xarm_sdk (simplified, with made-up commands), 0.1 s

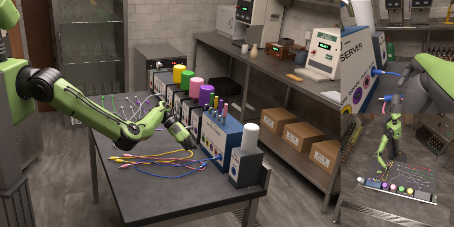R 354 -676 88, 19 -57 -80, -89 -45 11, 8, tips 18 31 106, 18 63 108, 6 43 74, -10 40 66. Base. Camera -915 -827 845, 89 19 -42, 22 -97 4
arm.set_servo_cartesian([353.5, -676.2, 88.5, 172.0, -36.4, -58.2])
arm.set_gripper_position(66)
arm.move_thumb(17.6, 30.7, 106.5)
arm.move_index(17.7, 63.2, 107.9)
arm.move_middle(6.2, 43.3, 74.2)
arm.move_ring(-9.7, 39.9, 66.1)
base.move(0.0, 0.0, 0.0)

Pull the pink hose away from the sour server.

arm.set_servo_cartesian([357.5, -667.7, 73.6, 175.0, -31.8, -65.5])
arm.set_gripper_position(69)
arm.move_thumb(17.6, 30.4, 106.4)
arm.move_index(17.4, 63.0, 108.0)
arm.move_middle(6.1, 43.2, 73.5)
arm.move_ring(-9.8, 39.9, 66.2)
